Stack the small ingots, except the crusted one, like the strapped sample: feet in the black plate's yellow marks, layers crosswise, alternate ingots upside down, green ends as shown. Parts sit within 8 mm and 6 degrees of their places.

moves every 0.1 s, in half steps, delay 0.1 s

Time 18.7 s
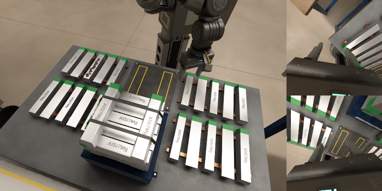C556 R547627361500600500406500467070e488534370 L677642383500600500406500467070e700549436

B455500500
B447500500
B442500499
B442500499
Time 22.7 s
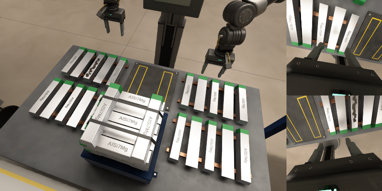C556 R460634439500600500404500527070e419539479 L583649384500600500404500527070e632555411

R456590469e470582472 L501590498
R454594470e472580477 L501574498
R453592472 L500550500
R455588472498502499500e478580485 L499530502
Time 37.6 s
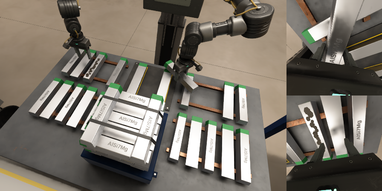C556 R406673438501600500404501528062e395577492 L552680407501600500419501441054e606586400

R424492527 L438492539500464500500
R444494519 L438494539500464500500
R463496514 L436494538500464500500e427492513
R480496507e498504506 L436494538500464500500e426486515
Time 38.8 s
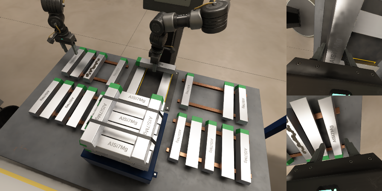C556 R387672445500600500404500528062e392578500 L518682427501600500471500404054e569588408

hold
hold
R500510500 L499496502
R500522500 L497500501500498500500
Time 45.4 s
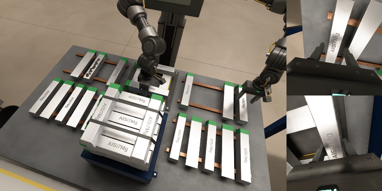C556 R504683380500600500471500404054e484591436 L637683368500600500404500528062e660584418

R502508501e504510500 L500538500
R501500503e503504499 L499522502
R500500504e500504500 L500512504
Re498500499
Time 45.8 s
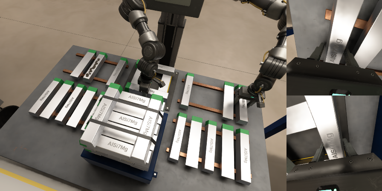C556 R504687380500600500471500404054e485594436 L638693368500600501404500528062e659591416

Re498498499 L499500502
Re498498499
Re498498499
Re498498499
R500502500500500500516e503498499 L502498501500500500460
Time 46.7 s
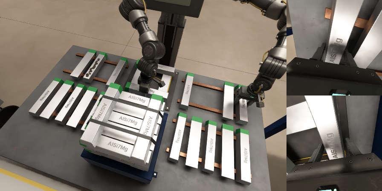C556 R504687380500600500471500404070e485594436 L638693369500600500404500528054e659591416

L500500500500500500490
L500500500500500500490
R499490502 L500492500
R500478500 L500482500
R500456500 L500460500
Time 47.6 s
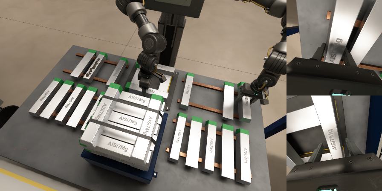C556 R504676380500600500471500404070e481585436 L637684369500600500404500528054e661586418

R436484534501518498500 L431466519500482500500
R425496540501528498500 L410484524500472500500
R419500544501536498500 L398488528500466500500
R418500546500538500500 L394490531500464500500
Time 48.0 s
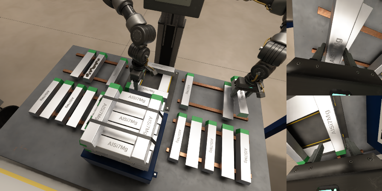C556 R492672386500600500460500409070e464579438 L625677372500600500401500515054e659583416

R420498547502538501500 L396490531500464500500
R421498545502540501500 L396490531500462500500e443496470
R422500543500540500500 L397490529500462500500e437492470
R419500544500540500500 L395490529500462500500e430486469
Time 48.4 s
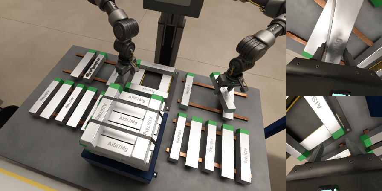C556 R476671395500600500436500423070e445579443 L603677378500600500401500488054e649584411

R418500546501538498500 L396490531500462500500e425488472
R418500546501538498500 L396490531500462500500e424494474
R420500547502538501500 L396490531500462500500e421498477
R423498546502540501500 L395490529499462502500e409486481
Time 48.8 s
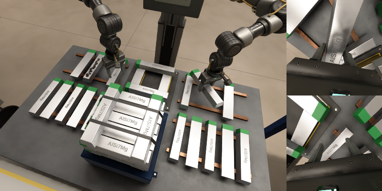C556 R459672404501600500417501444070e428580452 L582676384501600500408500460054e633583404

R422500548500540500500 L397492529500462500500e406486484
R420498547500540500500 L397488529500462500500e411494488
R422500548500538500500 L396488531500462500500e411502492
R424500548500538500500 L399490530499464502500e406492499
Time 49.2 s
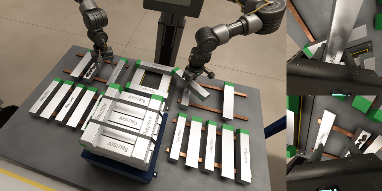C556 R443672413501600500405500470070e415580463 L560676390501600500423500436054e614582401

R422498548500538500500 L397492529499462502500e402488504
R424500548500538500500e457496557 L399490530500462500500e403496508
R424500548502538501500e462486554 L397490529500462500500e403504513
R424498548500538500500e464488555 L397490529499464502500e402496521
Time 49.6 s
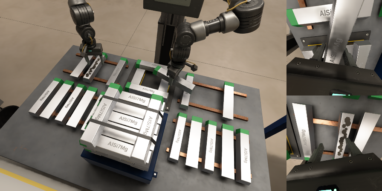C556 R427672423501600500400501497070e404581475 L539675396500600500444500417054e594582401

R424498548500538500500e465496558 L401492529499466502500e405488526
R429500546500532500500 L411492526500472500500e410496528
R440500541500522500500 L427494524500482500500e428502526
R456498531500512500500 L451500516499490502500e452508518
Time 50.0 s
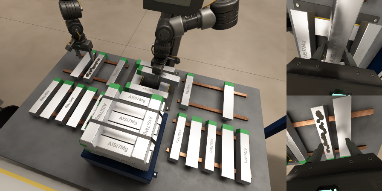C556 R411672433501600500403501523070e397579487 L518675401500600500467500406054e574582406

R474498518 L474504507e475508510
L491500501e490504505
R499500504501500503500 Le495500502
L502492501
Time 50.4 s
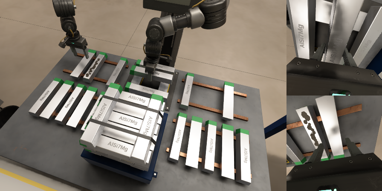C556 R404672437501600500404501528070e394579492 L511677403500600500471500404054e567584409

L499490502500500500500
hold
L501494503
hold
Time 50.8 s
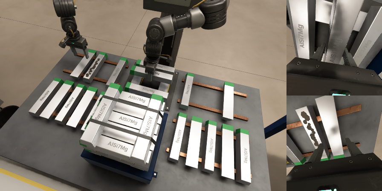C556 R404672437500600500404500528070e395580492 L511676403500600500471500404054e567584409

hold
L502494501
hold
hold
hold
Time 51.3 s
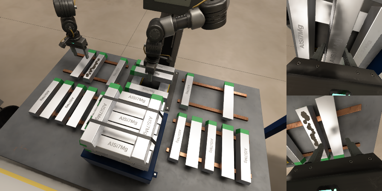C556 R404672437500600500404500528070e395580492 L511677403500600500471500404054e567584409

R502508501 L502500501
R502520501 L502510501
R503538499 L501526503500498500500
R501550498 L499536502
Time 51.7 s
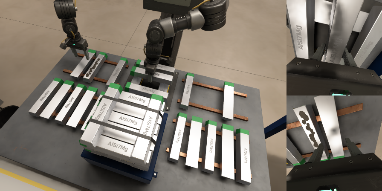C556 R404675437500600500404500529070e395581492 L511679403500600500471500404054e567585409

R502548501 L501534503
R501536503 L500522500
R501520503498500499500 L501510503
R501510503 L501502503
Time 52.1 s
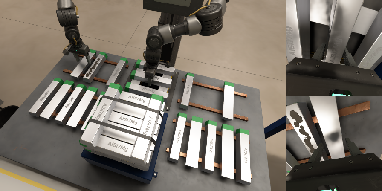C556 R405684437500600500404500529070e395586490 L511687403500600500472500404054e566591409

L503498503501500498500
hold
R500500500 L502498501
hold
R502500501500500500460 L502504501501500498516
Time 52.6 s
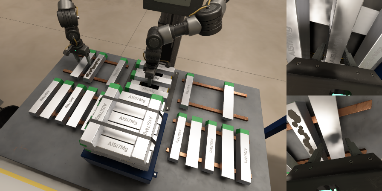C556 R404685437501600500404501528070e395587490 L511687403500600500472500404054e566591409

R502498501500500500460
R500500500500500500460
R500500500500500500460
R500498500500500500490 L500498500500500500500
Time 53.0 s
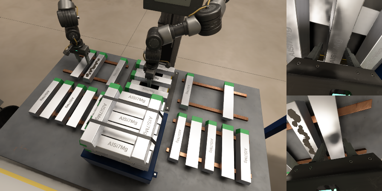C556 R405685437501600500404501529054e395587490 L511687403500600500472500404070e566592409

R500492500500500500490 L499490502
R500482500500500500490 L500478500e501478498
R500460500 L502456501
R503440497 L504436501
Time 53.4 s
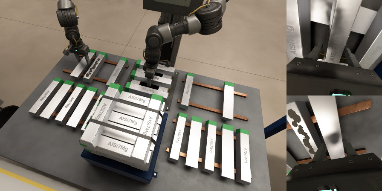C556 R404684437501600500404501529054e395587490 L511684403501600500472500404070e566590409

R515428495 L515434499
R531436492500498500500 L527444495500502500500
R552454486500490500500 L550466487500510500500
R571472477500480500500 L569486481500520500500
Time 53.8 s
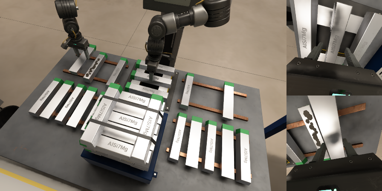C556 R408672436501600500404501527054e395581491 L514672403500600500471500404070e570581408

R583480474499470502500e525482456 L581496477502530501500
R588480471499464502500e529480451 L586498477502536501500
R587480473498462499500e531486452 L588498477500538500500
R586480475499462497500e536486450 L587498479500538500500
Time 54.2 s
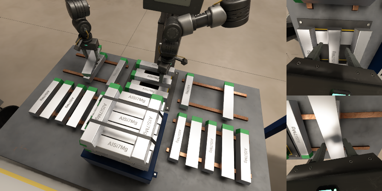C556 R425669430500600500400500506054e400578482 L531671398500600500451500413070e584578403

R585482474500462500500e539484448 L585498479500540500500
R583484472500462500500e545486444 L584500476500540500500e572480497
R585486468500462500500e549488444 L586500475500540500500
R585486468498462499500e553486445 L588498477500538500500
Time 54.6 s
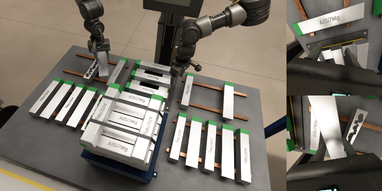C556 R442667424501600500403501478054e408576471 L548671393500600500428500431070e600574402

R583486467498462499500 L585498479500538500500
R583486467498462499500 L585498479500538500500
R582488465498462499500 L585498479500538500500
R580490464500462500500 L585498479500540500500
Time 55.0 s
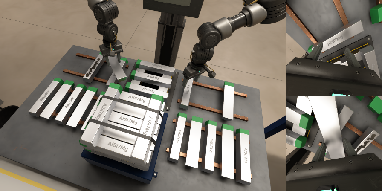C556 R459666417501600500412501452054e419574460 L566671388500600500412500453070e615572402

R581490462500462500500 L586500477500540500500
R581492460498462499500 L584500476500538500500
R579492459498462499500 L586498477500538500500e566508517
R579492461498462499500 L585498479500540500500e566510518
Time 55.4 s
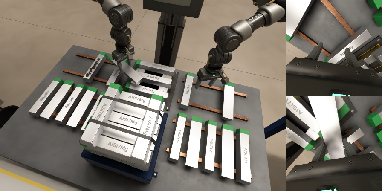C556 R476666409501600500430501429054e433573450 L583671383500600500402500480070e630571405

R579492461498462499500 L584500481499540497500e563514520
R579492459497462501500 L585498479498540499500e560512523
R579492459499462502500 L585498479500538500500e555508523
R577490461498464499500 L583498478500538500500e550512521
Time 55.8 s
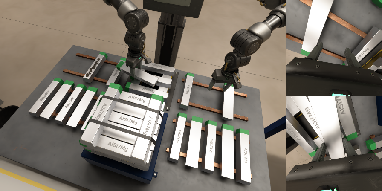C556 R492666400500600500452500412054e450573442 L601671378500600500400500508070e643573409

R574492464498470499500 L579498478500532500500e549512523
R561498469498480499500 L570500484500524500500e536512518
R545502478500488500500 L550498487
R525502486 L531496492
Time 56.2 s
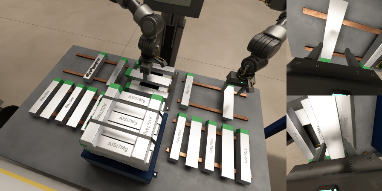C556 R506666393501600500470500405054e468574438 L616671374500600501404500529070e653575414

R508502497 L513498499
hold
L499498502
hold
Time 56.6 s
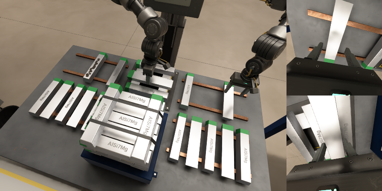C556 R508668391500600500471500404054e472575437 L619671373500600500404500529070e655576415

hold
hold
L499498502500502500500
hold
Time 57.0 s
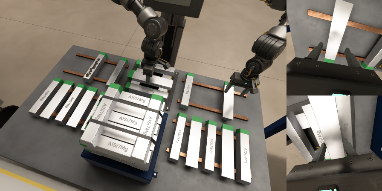C556 R508668391500600500471500404054e472575437 L619671373500600500404500529070e655576415

L499496502
hold
L499498502
hold
hold
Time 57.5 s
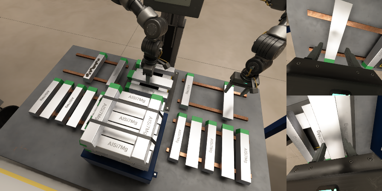C556 R508667392500600500471500404054e472575437 L619671373500600501404500530070e655575415

R499500502 L499508502
R499510504 L499520502498500499500
R498524506 L500540500
R499532504 L500556500
R499530502500498500500 L502554501
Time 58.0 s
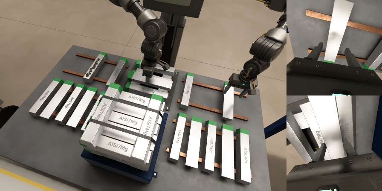C556 R508671392500600500471500404054e472577437 L619675373500600500404500530070e654578414

R500520500 L502540501
R499508502 L501524503
R500502504 L500512504
hold
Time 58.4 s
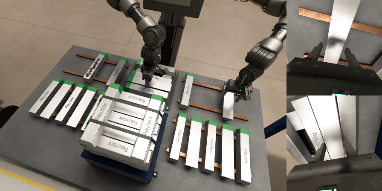C556 R508677392500600500472500404054e473581436 L619685372500600500404500530070e653583413

hold
hold
R501502503500500500510 L500498500500500500460
R501502503500500500508 L499498502500500500460
L499498502500500500460
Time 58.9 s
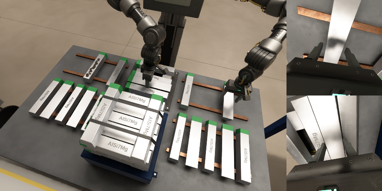C556 R508677392500600500472500404054e473582436 L619685373500600500404500530070e653584413

hold
L500500500500500500460
L500500500500500500490
R499496502 L500496500500500500490
R497486503 L500488500500500500490
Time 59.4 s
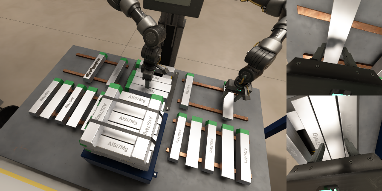C556 R508677392500600500472500404061e473582436 L619685373500600500404500530054e653584413

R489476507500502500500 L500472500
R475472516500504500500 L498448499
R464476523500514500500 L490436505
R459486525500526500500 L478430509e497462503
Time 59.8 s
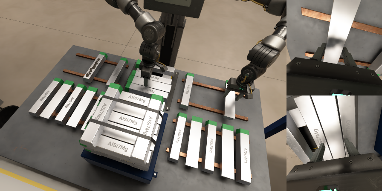C556 R505673394500600500470500405062e469579437 L619680372500600500404500530054e654581413

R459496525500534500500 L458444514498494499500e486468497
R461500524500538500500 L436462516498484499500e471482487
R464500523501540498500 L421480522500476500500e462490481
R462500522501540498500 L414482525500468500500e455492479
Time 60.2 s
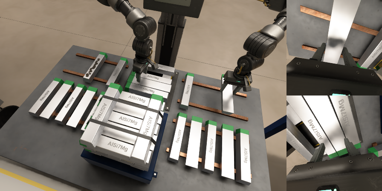C556 R497672398500600500447500415062e459578439 L609671375501600499402501522054e651576413

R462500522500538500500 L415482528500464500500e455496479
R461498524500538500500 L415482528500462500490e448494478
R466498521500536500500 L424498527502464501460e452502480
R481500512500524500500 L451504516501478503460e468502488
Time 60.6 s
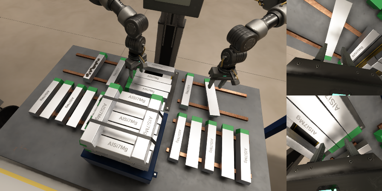C556 R489672403501600500426500433062e449579442 L592668381501600499400501496044e641575408

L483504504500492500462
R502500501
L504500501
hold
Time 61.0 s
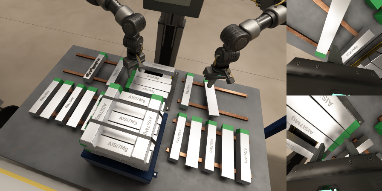C556 R487672404500600500421500438062e446579443 L588668382501600500401501489000e637575407

hold
R492500505500502500500 L506502496500504500540
R484500509500506500500 L516506491500510500540
R475498514500518500500 L526510486500522500540
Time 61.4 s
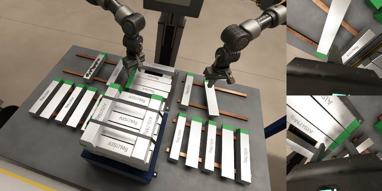C556 R486672405500600500421500439062e445579443 L589669381501600500400501491000e637575407

R470498517500530500500e472496513 L532512484502530501540
R465500519500536500500e471488515 L529512485502524501540
R465500519502538501500e470486517 L521508489500512500540
R466500521502536501500 L511504493500504500529
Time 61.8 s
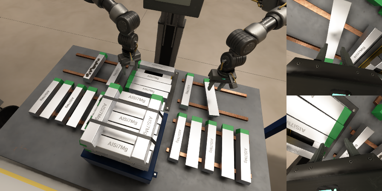C556 R480672408500600500410500457062e440578446 L594671378501600500400501508048e640576408

R467498520500536500500 L503500497
R467498520500536500500
R464500521500538500500
R465500519500538500500
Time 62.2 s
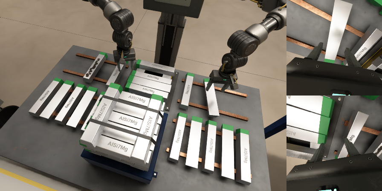C556 R473672412500600500402500483062e433578449 L595671378501600500400501509070e641576408

R467500520500536500500
R467500520500536500500e473490520
R467500520500536500500e475480521
R467498520500536500500
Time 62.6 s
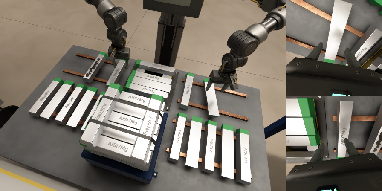C556 R466672416500600500400500509062e426579454 L595671378501600500400501509070e641576408

R467500520502532501500
R471500515502522501500
R478500513
R488500508500502500500
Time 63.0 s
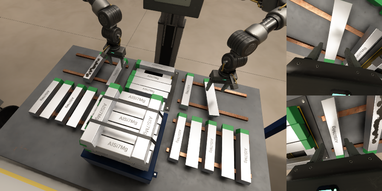C556 R460672420500600500404500529062e421577458 L595671378501600500400501509070e641576408

hold
hold
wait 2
L500500500
R499500497
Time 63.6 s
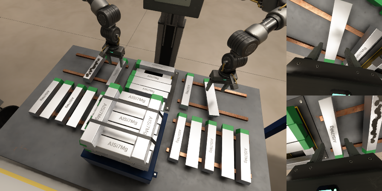C556 R459672420500600500404500529062e420578459 L595671378501600500400501509070e641576408

L500500500
hold
hold
L500510500
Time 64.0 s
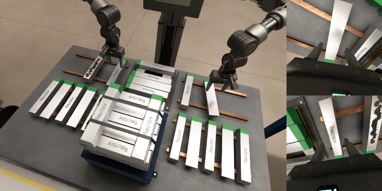C556 R459672420500600500404500529062e420578459 L595671377501600500400501509070e641576408

L500522500
L502542501499500502500
L502554501
L502552501
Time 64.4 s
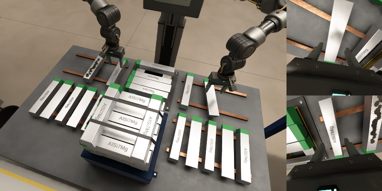C556 R459672420500600500404500529062e420578459 L595676377500600500400500509070e640579407

L500540500
L500524500
L500512500
L500504500
